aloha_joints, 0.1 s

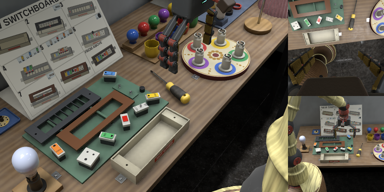R joints 38 1 26 106 0 47 -38, 404 -292 1056, 0 0 -100, 0 -100 0, 132. Torso joints 248. Camera 27 243 1533, 51 -52 -68, -72 -69 -1
[0.666, 0.012, 0.451, 1.854, 0.001, 0.824, -0.667, 1.00, 0.248]

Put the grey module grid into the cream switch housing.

[0.666, 0.011, 0.450, 1.854, 0.002, 0.826, -0.667, 0.79, 0.248]
